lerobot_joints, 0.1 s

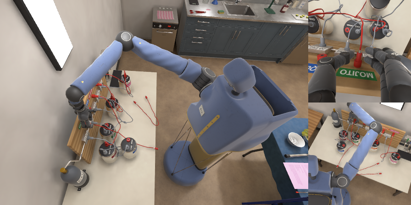R joints 114 32 -122 83 -74 24 61, 884 -276 421, -3 1 -100, 22 98 0, 28, tips 0 -26 176, 15 25 178, -15 25 178. Torso joints 814. Base. Camera 657 349 1460, -21 -53 -82, -95 29 6
{"j1.pos": 113.6, "j2.pos": 31.7, "j3.pos": -122.4, "j4.pos": 83.0, "j5.pos": -74.1, "j6.pos": 23.5, "j7.pos": 61.0, "grip.pos": 18, "thumb_x.pos": 0.0, "thumb_y.pos": -25.9, "thumb_z.pos": 176.4, "index_x.pos": 15.2, "index_y.pos": 24.5, "index_z.pos": 178.2, "middle_x.pos": -15.2, "middle_y.pos": 24.5, "middle_z.pos": 178.3, "t1.pos": 813.9, "forward.pos": 0.0, "left.pos": 0.0, "turn_left.pos": 0.0}

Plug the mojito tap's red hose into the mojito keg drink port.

{"j1.pos": 115.5, "j2.pos": 32.9, "j3.pos": -122.5, "j4.pos": 88.9, "j5.pos": -74.2, "j6.pos": 22.6, "j7.pos": 54.5, "grip.pos": 18, "thumb_x.pos": 0.0, "thumb_y.pos": -26.5, "thumb_z.pos": 176.6, "index_x.pos": 15.2, "index_y.pos": 25.2, "index_z.pos": 178.1, "middle_x.pos": -15.2, "middle_y.pos": 25.1, "middle_z.pos": 178.4, "t1.pos": 813.9, "forward.pos": 0.1, "left.pos": 0.0, "turn_left.pos": 0.0}
